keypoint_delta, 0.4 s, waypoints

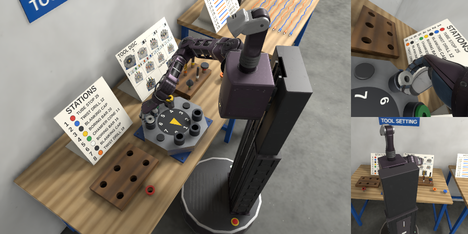R -117 1099 841, 0 100 0, -94 0 -33, 34, tips 12 14 104, 20 61 105, 5 61 105, -8 36 47, -18 35 43. Base. Camera 1997, 1 79 61, 100 -1 0

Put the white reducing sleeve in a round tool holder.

R501511501485499495514499504t502527493i498485496m500486495r500499501l501499501 B500500500
